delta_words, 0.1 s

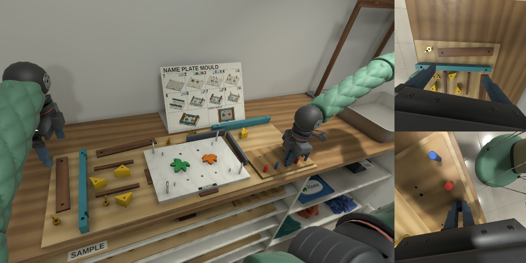R 416 594 631, 0 100 0, 20 0 -98, 11. L -373 463 482, 0 100 0, -20 0 98, 110. Camera 647, 6 60 80, 100 -9 0

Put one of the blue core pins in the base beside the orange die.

R up 10 close 11 L right 0
